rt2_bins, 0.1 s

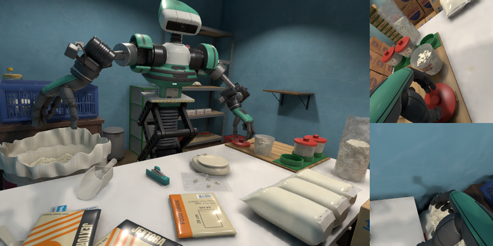R 554 -589 932, 15 -9 -98, -53 -85 -1, 85, tips 15 -3 124, 21 97 126, 4 97 126, -13 98 122, -27 94 107. L 463 172 803, -1 -1 -100, -93 -36 1, 36, tips 15 -21 124, 23 -73 125, 6 -73 125, -10 -40 66, -21 -39 59. Base. Camera 1207 -572 1083, -85 49 -22, 48 87 7

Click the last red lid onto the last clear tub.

0 128 128 128 128 128 128 29 128 128 128 128 128 128 128 128 128 128 128 128 128 128 128 128 128 126 128 128 128 158 128 128 128 128 128 128 128 128 128 128 128 128 128 128 128 128 128 128
